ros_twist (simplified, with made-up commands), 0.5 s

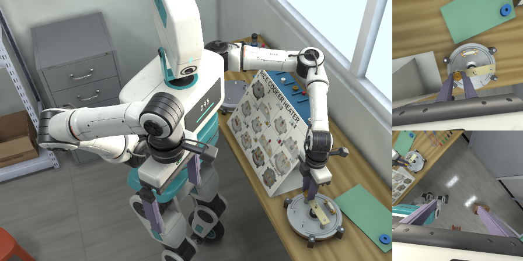R 326 -390 550, 0 0 -100, 0 -100 0, 128. L 484 100 95, 0 0 -100, 75 -66 0, 26. Base. Camera 674 -769 1299, -41 56 -72, 84 54 -6

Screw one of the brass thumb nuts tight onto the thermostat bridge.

right_twist: {linear: {x: 0.000, y: 0.000, z: 0.000}, angular: {x: 0.00, y: 0.00, z: 0.00}}
right_gripper: {position: 0.128}
left_twist: {linear: {x: 0.000, y: -0.001, z: 0.000}, angular: {x: 0.01, y: -0.01, z: -0.01}}
left_gripper: {position: 0.041}
cmd_vel: {linear: {x: 0.000, y: 0.000}, angular: {z: 0.000}}
